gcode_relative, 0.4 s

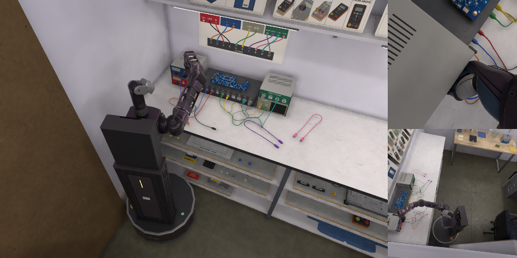R 644 -90 932, 30 67 -68, -21 -65 -73, 6, tips 11 31 104, 17 49 106, 2 50 106, -12 45 103, -23 43 92. Base. Camera -845 -472 2125, 64 14 -76, 19 -98 -3

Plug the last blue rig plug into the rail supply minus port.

G91 G1 X-7.4 Y1.9 Z-1.6 A0.0 B0.0 C0.0 S0.0
M100 (thumb) -4.2 -32.3 16.5
M100 (index) 1.1 24.8 8.4
M100 (middle) -0.6 14.2 3.5
M100 (ring) -0.8 15.4 2.7
M100 (little) -1.5 14.2 1.6
